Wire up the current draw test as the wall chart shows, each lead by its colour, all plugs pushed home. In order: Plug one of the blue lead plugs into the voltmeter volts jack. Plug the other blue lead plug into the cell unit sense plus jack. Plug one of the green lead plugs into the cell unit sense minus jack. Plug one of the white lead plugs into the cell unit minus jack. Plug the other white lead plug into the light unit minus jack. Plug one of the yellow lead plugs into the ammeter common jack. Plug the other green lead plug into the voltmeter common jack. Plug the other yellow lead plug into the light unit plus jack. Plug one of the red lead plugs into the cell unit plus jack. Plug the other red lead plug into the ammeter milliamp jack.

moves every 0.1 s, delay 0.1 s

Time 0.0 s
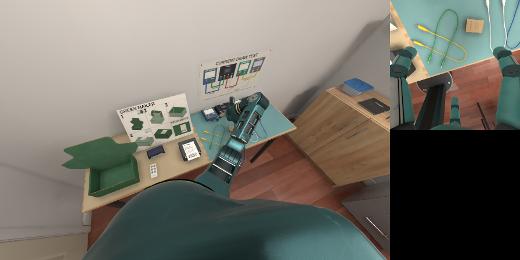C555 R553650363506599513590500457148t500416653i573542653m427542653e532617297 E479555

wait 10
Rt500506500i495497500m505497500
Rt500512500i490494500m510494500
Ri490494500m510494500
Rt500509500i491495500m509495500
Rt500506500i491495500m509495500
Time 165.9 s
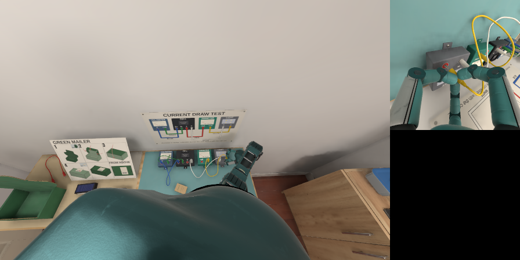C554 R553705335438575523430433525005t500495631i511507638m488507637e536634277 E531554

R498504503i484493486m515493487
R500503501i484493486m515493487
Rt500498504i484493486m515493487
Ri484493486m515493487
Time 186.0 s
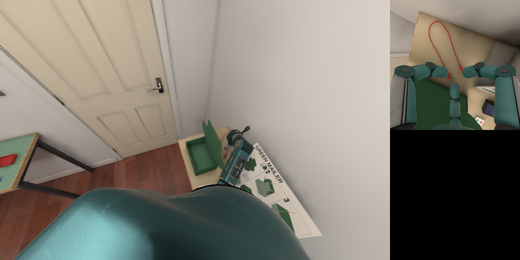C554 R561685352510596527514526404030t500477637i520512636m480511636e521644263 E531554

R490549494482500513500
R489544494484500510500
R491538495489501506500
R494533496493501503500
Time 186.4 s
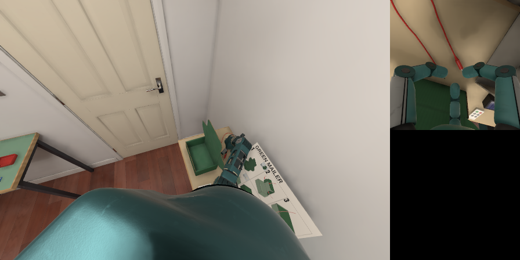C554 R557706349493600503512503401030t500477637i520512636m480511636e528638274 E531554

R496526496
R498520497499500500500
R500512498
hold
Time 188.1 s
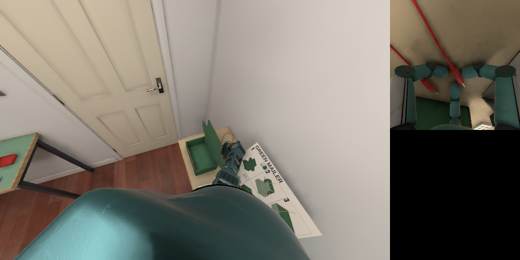C554 R554722347491600499509499400029t500477637i520511635m480511636e530635280 E531554

Rt500505500i497498501m504498500
hold
Rt500504500i497498501m504498500
Rt500504500i497498501m504498500
Ri497498501m504498500
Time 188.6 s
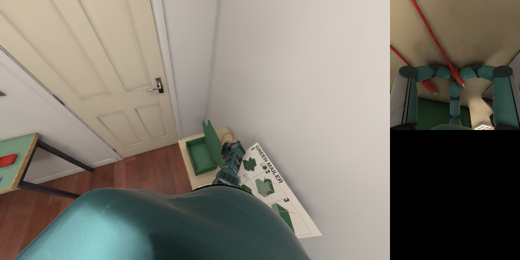C554 R554722347492600499509499400020t500482637i516509636m484509636e530635279 E531554

Rt500504500i497498501m504498500
Rt500499500i500500501m501500500
Rt500505496i493496495m507496495
Rt500510492i485491488m514492488
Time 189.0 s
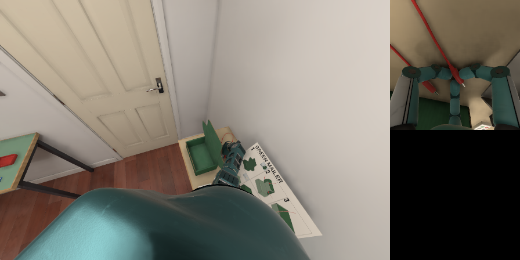C554 R554722347492600499509499400016t500485637i515509636m487508637e530635280 E531554

Rt500514489i480489483m519489483
R500498500
R500494500t500511492i480488485m516491486
R500491500t500510493
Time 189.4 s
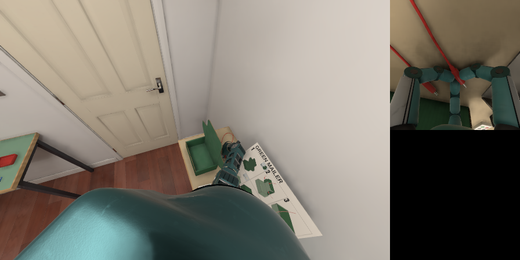C554 R554722347491600498509499400008t500490633i515509634m491505634e530635279 E531554

R500488500
R500485499
R500484500
R500489500
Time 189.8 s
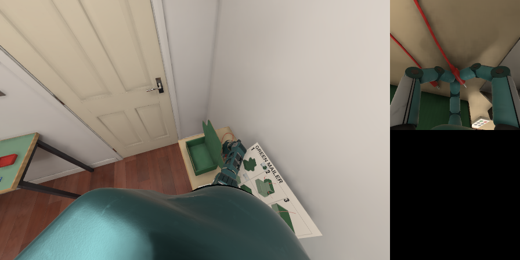C554 R554717347491600499509499400007t500491633i515509635m492505634e529637277 E531554

hold
hold
hold
R501490501500493499500
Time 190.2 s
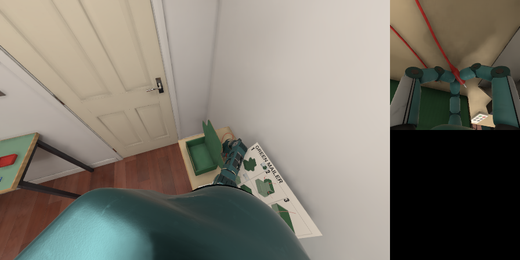C554 R554714347491600498509499400007t500491633i515509635m492505634e528638276 E531554

R502479501501486498500
R503468502502480497500
R502463501502476496500
R503457503502473494500
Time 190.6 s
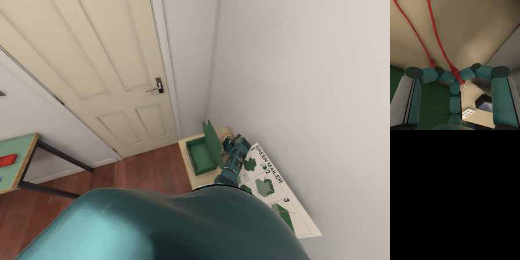C554 R555705347495600499530500405007t500491633i515509635m492505634e528638275 E531554

R503453504502472491500
R504449505503473488500
R505447505504474487500
R505446504506476485500
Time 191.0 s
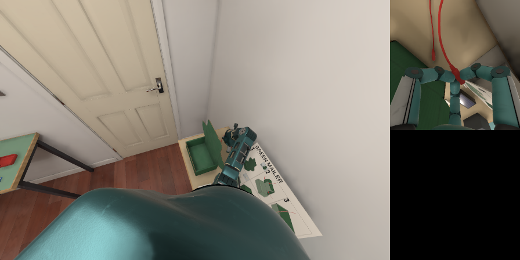C554 R557685349510599504564497423007t500491633i515509635m492505634e529637277 E531554

R505447504508478483500
R503450503510480482500
R501452502512481482500
R499454501514482482500
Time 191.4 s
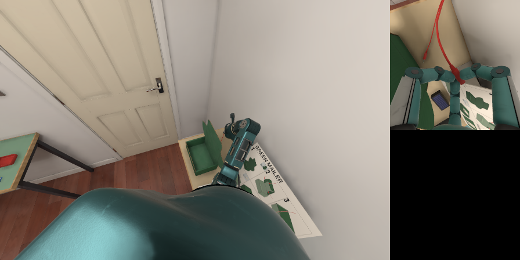C554 R559663351530593523583487446007t500491633i515509635m492505634e528637277 E531554

R498454500515484482500
R497453499516485482500
R497452499518485483500
R498450498519485483500
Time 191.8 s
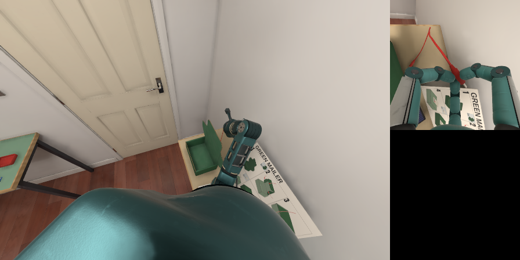C554 R559642352543574552589474462007t500491633i515509635m492505634e526639273 E531554

R498448498519485484500
R499444498519485484500
R501441499520486485500
R502439498520486486500
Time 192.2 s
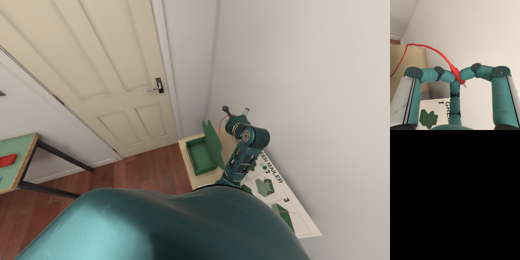C554 R558615352542541581588461474007t500491633i515509635m492505634e528640271 E531554

R502439498519486487500
R501438497517487488500
R500438496516488490500
R499438495515488491500
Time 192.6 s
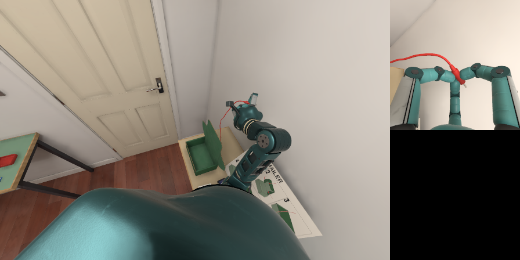C554 R558592351532516594585452479007t500491633i515509635m492505634e536636273 E531554

R498438495514489491500
R497438494512492492500
R497438493511494493500
R497438492510496493500
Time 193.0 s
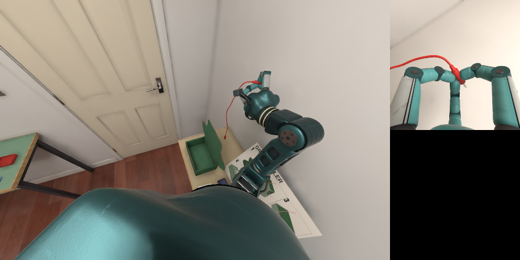C554 R556565348519495598582446481007t500491633i515509635m492505634e549626280 E531554

R497438492510498494500
R496440493510501495500
R496443494510503496500
R495449494509504497500
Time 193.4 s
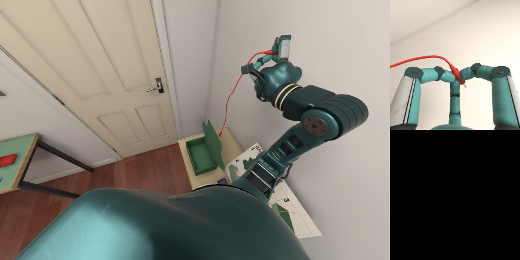C554 R555540345517480597578442475007t500491633i515509635m492505634e562609287 E531554

R496454495508504498500
R497461496507505498500
R498467496506505499500
R498473496505504500500
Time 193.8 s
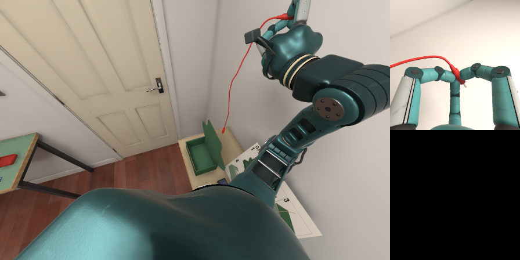C554 R554521343522469593574443464007t500491633i515509635m492505634e566594294 E531554

R498479497504504501500
R499488498
R499496499501501500500
hold
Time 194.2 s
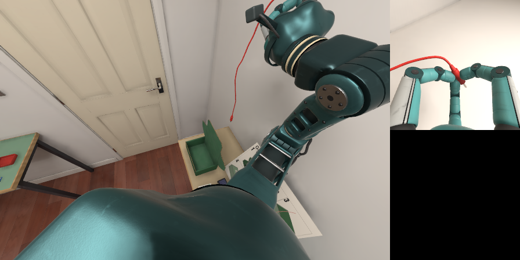C554 R553513342526465590572445458007t500491633i515509635m492505634e567586297 E531554

R500500500
hold
B499500499
B493500493
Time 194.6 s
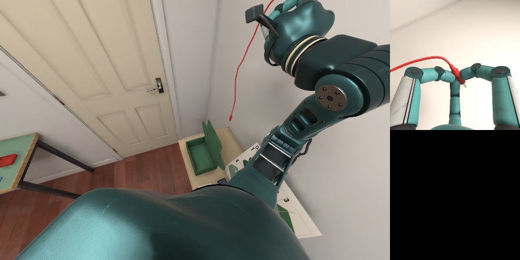C554 R553514342526465590572445458007t500491633i515509635m492505634e566586297 E531554

B483500482
B472501470
R498498493 B462501459
R498497492 B452502450
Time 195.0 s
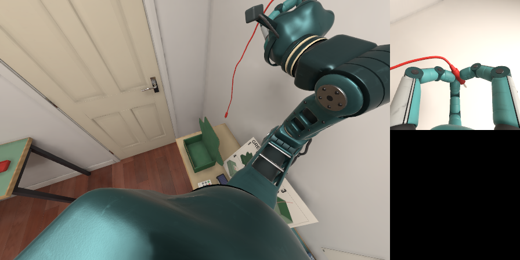C555 R553514342526465590572445458007t500491633i515509635m492505634e566586298 E531554

R498498494 B444503442
B438504434
R498499499 B434504430
B431504427
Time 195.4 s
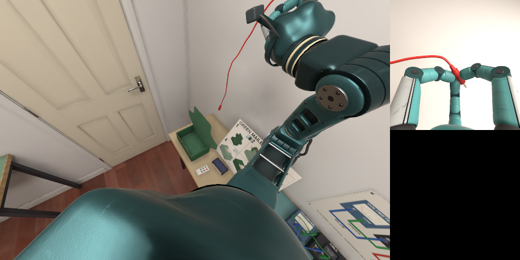C554 R554514342526465590572445458007t500491633i515509634m492505634e566587297 E531554

B430505425
B431505424
R499500499 B434505429
B438504434
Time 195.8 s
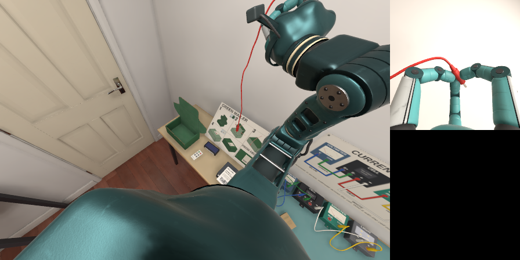C554 R554513342526465590572445458007t500491633i515509634m492505634e566587302 E531554

B443503440
B451503448
R499501504 B460502457
B470502468
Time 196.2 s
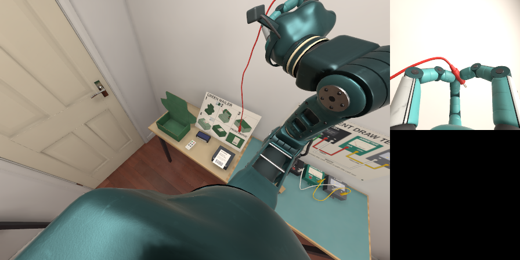C554 R554513342526465590572445458007t500491633i515509634m492505634e567587298 E531554

R501501505 B480501480
B491501491
R500501506 B502501493
B513500484
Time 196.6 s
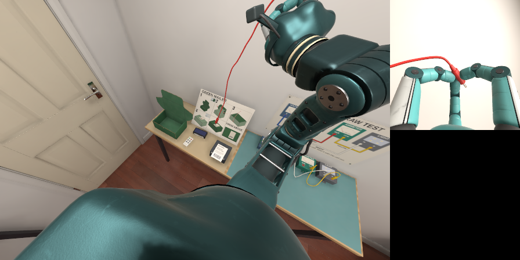C554 R554513342526465590572445458007t500491633i515509634m492505634e567587298 E531554

R502502504 B523500470
B532499456
B540498445
R505501501 B548497436
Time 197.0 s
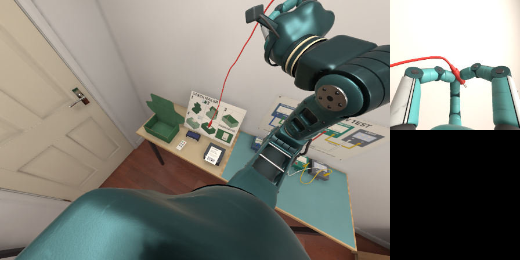C554 R553513342526465590572445458007t500491633i515509634m492505634e567587297 E531554

B555497430
B560496424
R502500502 B564495418
R503500500 B567494415
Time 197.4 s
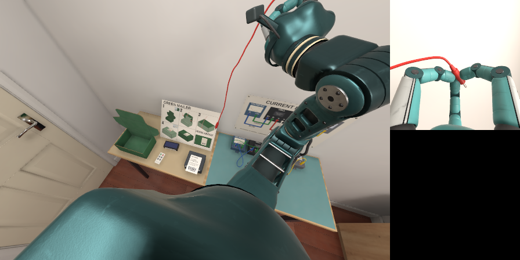C554 R554514342526465590572445458007t500491633i515509634m492505634e563587296 E531554

B568494415
B567494417
B566494420
B563495425
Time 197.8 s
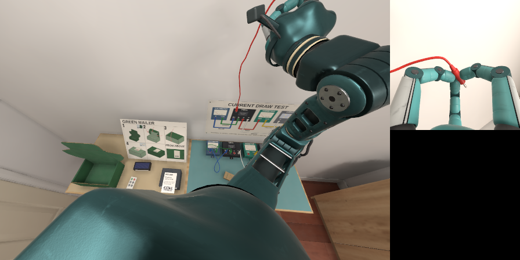C554 R554514342526465590572445458007t500491633i515509634m492505634e563587295 E531554

B557495432
R499499498 B551496439
B544497448
B536497459
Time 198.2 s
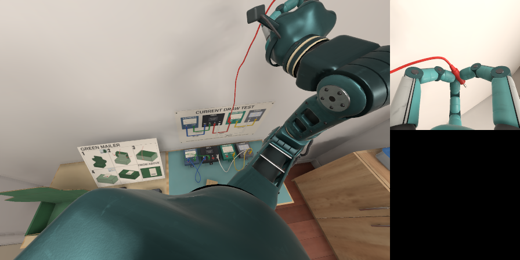C554 R554514342526465590572445458007t500491633i515509634m492505634e564587295 E531554

R497499497 B527498468
B518498482
B508499493
R495498498
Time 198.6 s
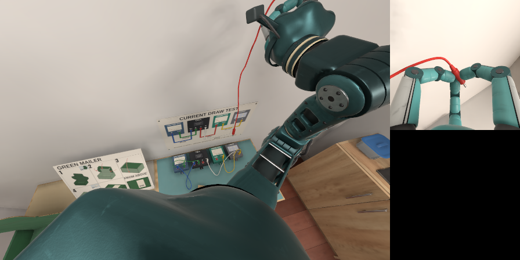C554 R553514342526465590572445458007t500491633i515509634m492505634e565587296 E531554

hold
hold
hold
hold
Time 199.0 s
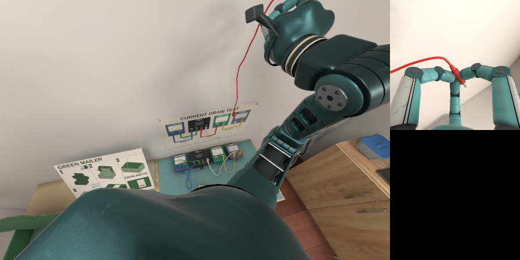C554 R553513342526465590572445458007t500491633i515509634m492505634e567586298 E531554

hold
hold
hold
hold
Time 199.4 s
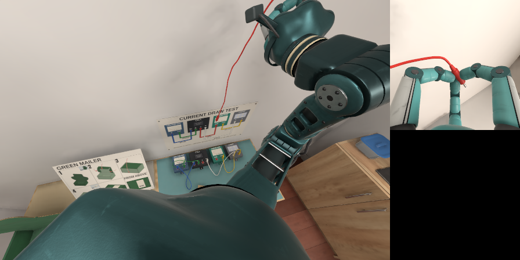C554 R553514342526465590572445458007t500491633i515509634m492505634e566586297 E531554

hold
hold
hold
hold
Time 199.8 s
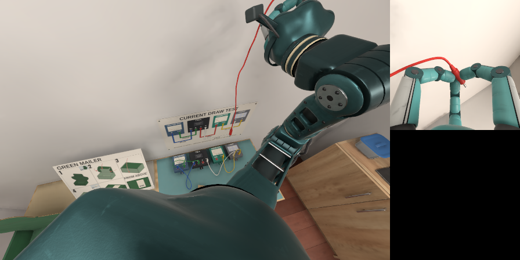C554 R553513342526465590572445458007t500491633i515509634m492505634e566586297 E531554

hold
hold
hold
hold
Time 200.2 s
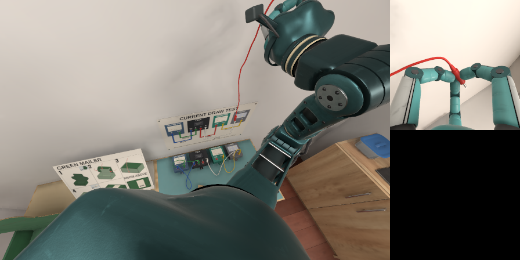C554 R553513342526465590572445458007t500491633i515509634m492505634e566586297 E531554

hold
hold
hold
hold
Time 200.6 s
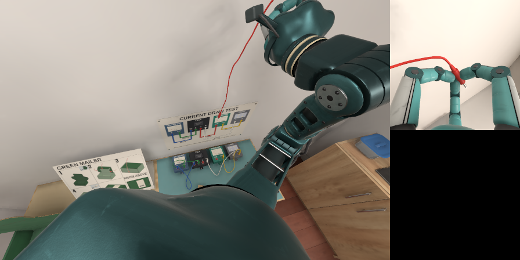C554 R553513342526465590572445458007t500491633i515509634m492505634e566586297 E531554

hold
hold
hold
hold
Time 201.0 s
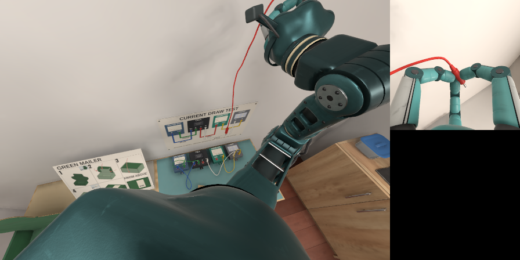C554 R553513342526465590572445458007t500491633i515509634m492505634e566586297 E531554

hold
hold
hold
hold
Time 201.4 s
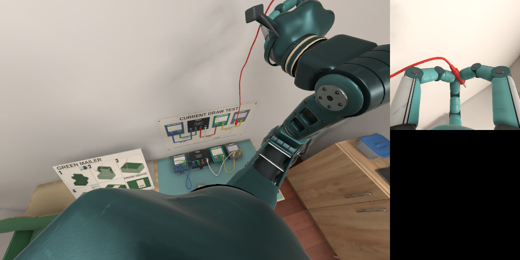C554 R553513342526465590572445458007t500491633i515509634m492505634e566586297 E531554

hold
hold
hold
hold
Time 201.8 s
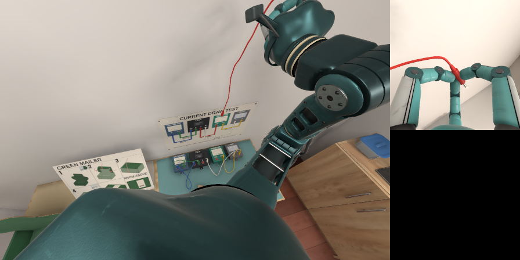C554 R553513342526465590572445458007t500491633i515509634m492505634e566586297 E531554

hold
hold
hold
R510508494498500499500
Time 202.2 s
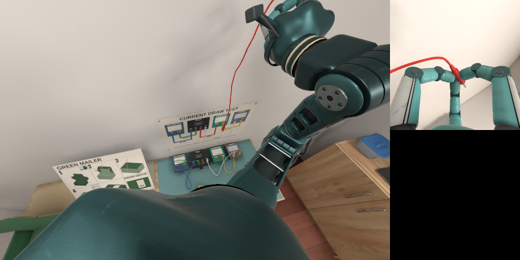C554 R553513342526465590572445458007t500491633i515509634m492505634e566586297 E531554

R520518487496501499500
R531526480495502500500
R536531476494502501500
R538534474493504501500
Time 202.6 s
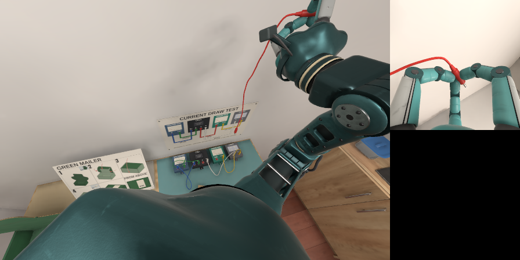C554 R564524335528471592571442460007t500491633i515509634m492505634e574594283 E531554

R537535475494505502500
R535535476495507503500
R535536477495508504500
R534537477495509504500
